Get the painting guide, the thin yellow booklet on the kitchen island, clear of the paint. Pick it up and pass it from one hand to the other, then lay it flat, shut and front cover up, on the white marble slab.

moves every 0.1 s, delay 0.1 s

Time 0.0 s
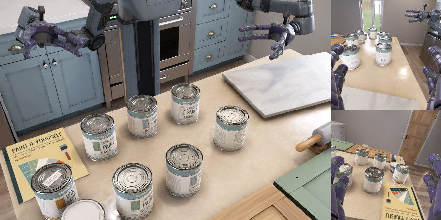C538 R408622494555507417420475445151t522413676i522587676m478587676r478413676e407675630 L593640542415507448448497585151t522588676i522412676m478412676r478588676e613643678

hold
R500502495502500500500
R500505487504501501500
R499509476507501502500
R499513465510502503500
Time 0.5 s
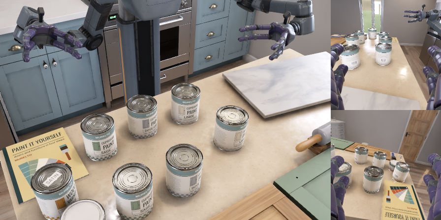C538 R408624490555511417420476444151t522413676i522587676m478587676r478413676e404675629 L593640542415507448448497585151t522588676i522412676m478412676r478588676e613643678

R499515459513503504500
R499516456514503504500
R499517455514503504500
R499517455514503505500
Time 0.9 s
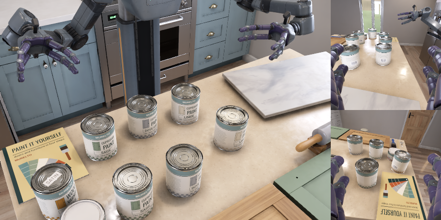C538 R408632472551530419420483443151t522413676i522587676m478587676r478413676e389668617 L593640542415507448448497585151t522588676i522412676m478412676r478588676e613643678

R499517455514503505500
R499517455514503505500
R499517454514504504500e480471454
R499516454513504504500e485469452
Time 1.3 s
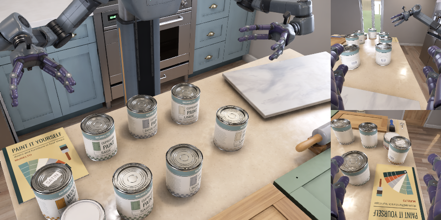C538 R407640452546549426419490442151t522413676i522587676m478587676r478413676e375656598 L593640542415507448448497585151t522588676i522412676m478412676r478588676e613643678

R500516454513503505500e487465451
R500517454514503505500
R499515457513503504500
R499513461511503504500
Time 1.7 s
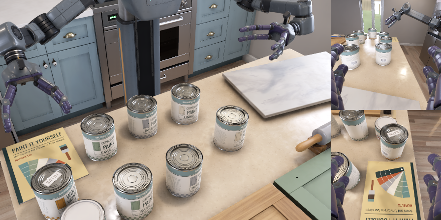C538 R408648432540567437417496444151t522413676i522587676m478587676r478413676e370641576 L593640542415507448448497585151t522588676i522412676m478412676r478588676e613643678

R499512467509503503500
R498508475507502503500
R498504484504502502500
R499501493
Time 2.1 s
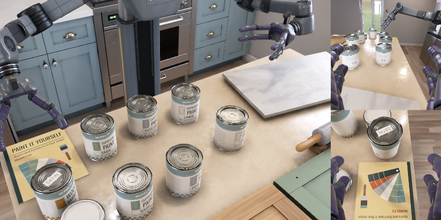C538 R407653419534576445416500446151t522413676i522587676m478587676r478413676e370623559 L593640542415507448448497585151t522588676i522412676m478412676r478588676e613643678

R500501499
hold
R500500500
R502503497
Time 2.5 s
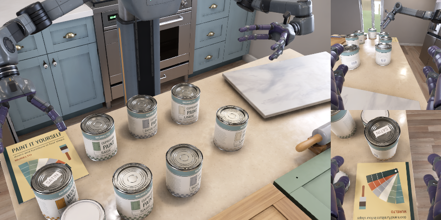C538 R407654418534577445415500447151t522413676i522587676m478587676r478413676e371621558 L593640542415507448448497585151t522588676i522412676m478412676r478588676e613643678

R506510493
R509518488
R512525484
R514529481
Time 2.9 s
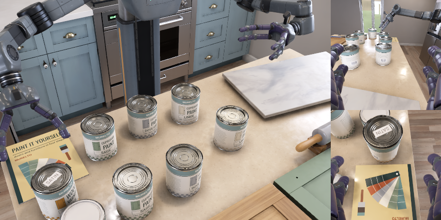C538 R410660414534577446415500447151t522413676i522587676m478587676r478413676e372621555 L593640542415507448448497585151t522588676i522412676m478412676r478588676e613643678

R515532479
R517533478
R518533478500499500500
R517532479
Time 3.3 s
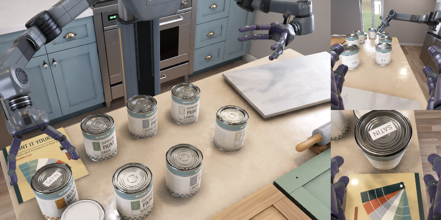C538 R417674405535577446416501447151t522413676i522587676m478587676r478413676e382627547 L593640542415507448448497585151t522588676i522412676m478412676r478588676e613643678

R514528483
R511524488
R506519493
R503516496
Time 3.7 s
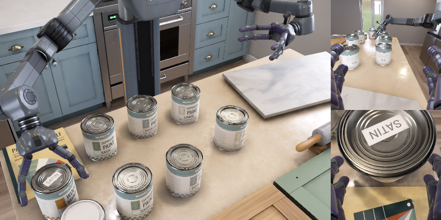C538 R423686398535577447416501446151t522413676i522587676m478587676r478413676e394632540 L593640542415507448448497585151t522588676i522412676m478412676r478588676e613643678

R501512498
R500509501
R496505507
R492505513e487507513
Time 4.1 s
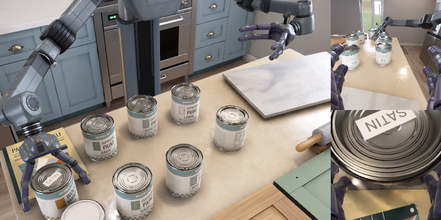C538 R423689398535576446416500446151t522413676i522587676m478588676r478412676e397633539 L593640542415507448448497585151t522588676i522412676m478412676r478588676e613643678

R487505519
R484505523t500506500i500494500m500493500r500507500
R483505526t500512500i500488500m500487501r500513501
R483505527t500511500i500489500m500487501r500514501
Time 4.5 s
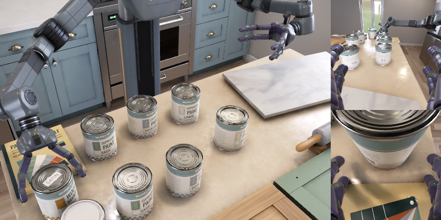C538 R418689406535576445415500447148t522416676i522584676m478586675r478413675e388635546 L593640542415507448448497586151t522588676i522412676m478412676r478588676e613643678

R484505526t500509500i500489500m500487501r500514501
R486504523t500505499i500489499m500488500r500513500
R489500518t500505500i500489500m500488500r500513500
R491493515t500505500i500489500m500488500r500513500
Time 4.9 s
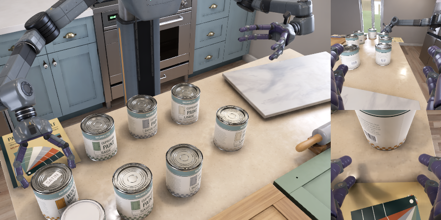C538 R411689416535576445415500447121t522428676i522568676m478572676r478428675e377632556 L593640542415507448448497586151t522588676i522412676m478412676r478588676e613643678

R491481515501501499500t500506500i500488500m500487500r500513500e486492515
R491472518501503496500t500507500i500488500m500488500r500513500e486496519
R487478525502506492500t500508500i500488500m500488500r500513500e489509527
R483488530503509489500t500509500i500488500m500488500r500513500
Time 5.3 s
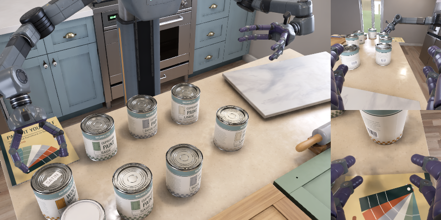C538 R407680423536575445414504450099t522436676i522555676m478557676r478444675e370629563 L593640542415507449448497586151t522588676i522412676m478412676r478588676e613643678

R480495533503510487500t500509500i500488500m500488500r500513500
R479496533503511486500t500509500i500488500m500488500r500512500
R479497534503512486500t500510500i500488500m500488500r500512500
R480495535503512486500t500510500i500488500m500488500r500512500
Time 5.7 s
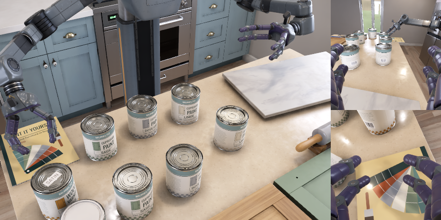C538 R398678437540570441409523465074t522447676i522540676m478542676r478459676e367638579 L593640542415507448448497586151t522588676i522412676m478412676r478588676e613643678

R479496535503511486500t500512500i500495500m500490500r500504500
R479496535503511486500t500512500i500495500m500495500r500504500
R480496534504511486500t500512500i500498500m500497500r500503500
R480497534504511486500t500502499i500494499m500495499r500505499
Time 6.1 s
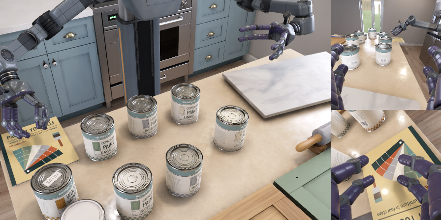C538 R388675453543564437411543483051t522462676i522532676m478532676r478467676e367646597 L593640542415507449448497586151t522588676i522412676m478412676r478588676e613643678

R480497534503511486500t500512497i500480494m500479494r500521495
R481498533502511485500t500502500i500499500m500499500r500501500
R482501531502510485500t500513498i500488497m500488497r500512497
R483504528502509484500t500499502i500511503m500511503r500490503
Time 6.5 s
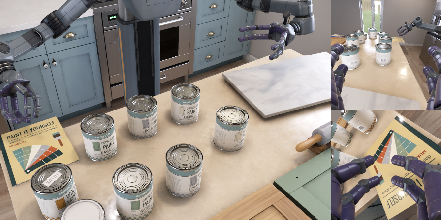C538 R380674467545557432421562499032t522470675i522522674m478522674r478478674e370651613 L593640542415507448448497586151t522588676i522412676m478412676r478588676e613643678

R485508525501508484500r500492502
R486510523500508484500
R488513520500507483500t500498500
R489515518499506483500
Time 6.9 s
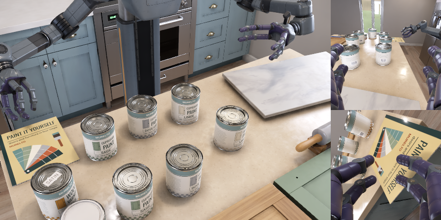C538 R373677478549547427439579510040t522470676i522530676m478530676r478470676e377657624 L593640542415507448448497585151t522588676i522412676m478412676r478588676e613643678

R489516517498506483500
R489516517498506483500
R490517517499505483500
R491517515499505483500
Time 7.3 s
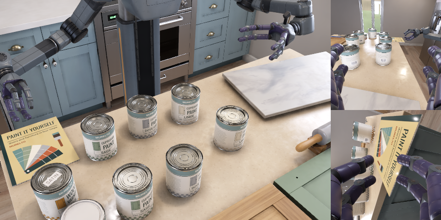C538 R368684485552532421463592513041t522469676i522530676m478530676r478470676e386664628 L593640542415507448448497585151t522588676i522412676m478412676r478588676e613643678

R495520507497505483500
R501524498496504483500
R506523492497503487500e519516483
R507518489498502491500
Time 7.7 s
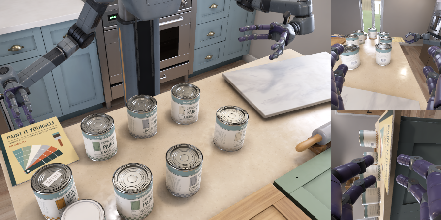C538 R367693487554515417489599510042t522469676i522530676m478530676r478470676e395670626 L593640542415507448448497585151t522588676i522412676m478412676r478588676e613643678

R505510493
R502503498499500499500
hold
hold
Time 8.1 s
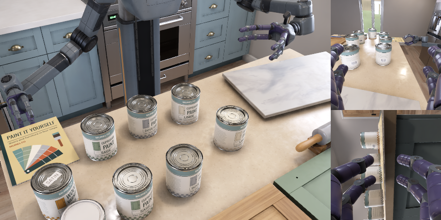C538 R369696485554510416494599508042t522469676i522530676m478530676r478470676e399674622 L593640542415507448448497585151t522588676i522412676m478412676r478588676e613643678

R503500495t500503500i500497500m500497500r500503500
R506500489t500506499i500491498m500492498r500508498
R509500483t500503500i500497500m500497500r500503500
R511500480t500504500i500496500m500496500r500504500
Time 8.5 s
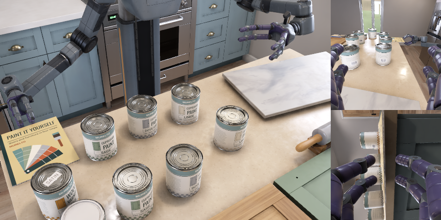C538 R371696481554510416494599508033t522473675i522526675m478526675r478474675e399674620 L593640542415507448448497585151t522588676i522412676m478412676r478588676e613643678

R512499479t500504501i500497501m500497501r500503501
R512499480
R509500484t500505500i500495500m500496500r500504500
R507500488t500504500i500496500m500496500r500505500
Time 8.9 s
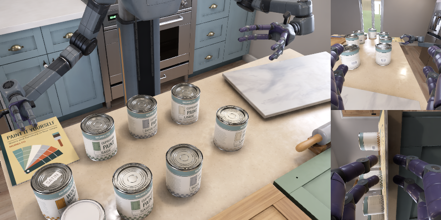C538 R376696472554510416494599508025t522478676i522522676m478523676r478477676e399675615 L593640542415507448448497585151t522588676i522412676m478412676r478588676e613643678

R504499493t500508498i500489497m500490497r500511497
Rt500515494i500478491m500479492r500521492
Rt500502499i500497499m500497499r500503499
Rt500499502i500503503m500503503r500494503
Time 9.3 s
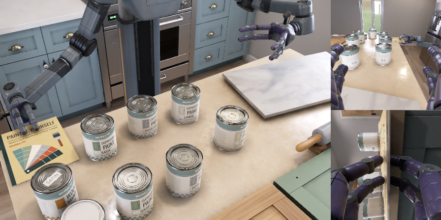C538 R377696470554510416494599509001t522489673i522509672m478510672r478490672e400675613 L593640542415507448448497585151t522588676i522412676m478412676r478588676e613643678

Rt500498501i500500501m500502502r500500501
R500501500t500512495i500483493m500484493r500517493
Rt500522489i500469483m500469483r500533483
R500500500t500498501i500501501m500502501r500499501
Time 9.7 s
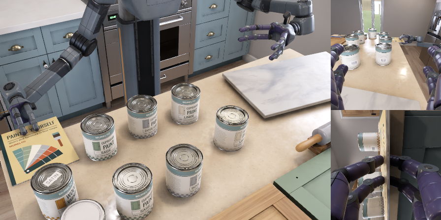C538 R377696470553510416494599508000t522490673i522508673m478508672r478490673e400675613 L593640542415507448448497585151t522588676i522412676m478412676r478588676e613643678

Rt500505498i500490496m500492497r500511496
R500500500t500516492i500474486m500477488r500526486
Rt500528484i500461473m500462475r500540473
R501500499i500461473
hold
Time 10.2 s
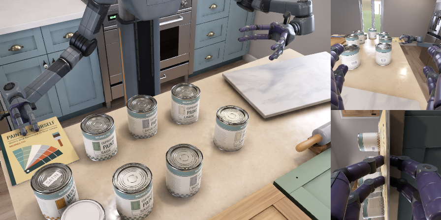C538 R377696470553510416495599508000t522491673i522508673m478507672r478491673e400675613 L593640542415507448448497585151t522588676i522412676m478412676r478588676e613643678

Rm500464476
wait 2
R498491500498500499500 L499499500499499499500t500492500i500509500m500509500r500491500
R496481500496500498500 L498498499498499497500t500488500i500512500m500512500r500488500
R496472500496500497500 L496496499497499495500t500489500i500511500m500511500r500489500
R496465500496500497500 L495495498496498493500t500492500i500511500m500511500r500489500
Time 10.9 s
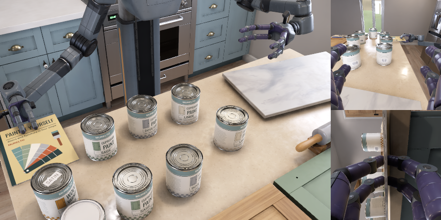C538 R377692470553507416496600506000t522491673i522507673m478507672r478491673e400675613 L593640542415508448447500585140t522580676i522420676m478420676r478580676e613642678

R497457500495500497500 L495494498495497492500t500494500i500511500m500511500r500489500
R498449500495500497500t500526484i500463475m500465478e498499502 L495493498494497491500t500495500i500511500m500511500r500489500
R498446501495500498500e496498501 L494493498494497491500t500494500i500511500m500511500r500489500
R499446500496500498500e494497500 L493493498494496491500t500493500i500511500m500511500r500489500
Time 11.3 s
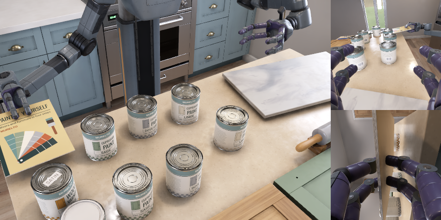C538 R375673469553500415501600500000t522491673i522507672m478507671r478491673e398675614 L591638541418514444445512583118t522571676i522434676m478434676r478566676e614641681

R502447500496499497500 L494494498495496491500t500492500i500511500m500511500r500489500
R508448500496498497500 L494494498495497491500t500492500i500511500m500511500r500489500
R519453499498497498500 L493493497494497491500t500491500i500512500m500512500r500488500
R532461498499495498500 L493493497494497491500t500491500i500512500m500512500r500488500
